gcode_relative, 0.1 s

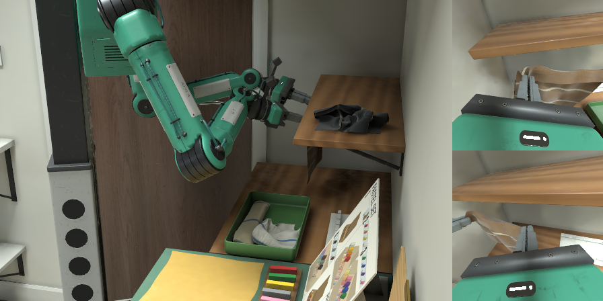R 575 -44 1068, 95 5 -31, 6 -100 0, 2. L 644 146 1071, 87 -41 -28, -48 -84 -26, 3. Base. Camera 113 -1744 1629, 12 93 -35, 99 -13 -1

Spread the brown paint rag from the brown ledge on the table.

T1 G91 G1 X7.6 Y-3.0 Z-2.1 A0.0 B-1.1 C-0.6 S3.0
T2 G91 G1 X7.7 Y-3.0 Z-1.9 A-0.3 B-0.6 C-0.2 S3.1
